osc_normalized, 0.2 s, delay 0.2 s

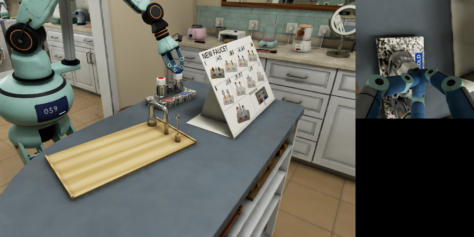R 446 391 965, 39 18 -90, 77 -60 21, 0, tips 0 0 142, 5 7 147, -4 8 144. Camera 1140 -494 1292, -55 70 -45, 79 62 0

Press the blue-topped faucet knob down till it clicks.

[0.075, -0.179, 0.130, -0.005, -0.026, -0.094, 0.57, 0.000, -0.170, 0.055, 0.197, 0.114, 0.098, -0.189, 0.096, 0.088]
